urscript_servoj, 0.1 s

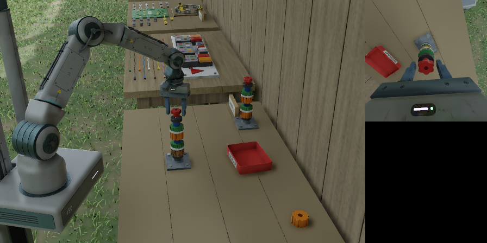R joints -76 41 -30 86 23 59 133, 382 476 238, 0 1 -100, -100 6 0, 54. Torso joints 594. Base. Camera 787 -1048 1006, -21 86 -46, 97 23 -3
servoj([-1.3182, 0.7105, -0.5265, 1.5050, 0.3963, 1.0258, 2.3242])
rq_move(131)
set_torso([0.594])
set_base([0.000, 0.000, 0.0000])

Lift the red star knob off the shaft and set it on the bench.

servoj([-1.3248, 0.7140, -0.5363, 1.5044, 0.4022, 1.0271, 2.3684])
set_base([0.000, 0.000, -0.0001])
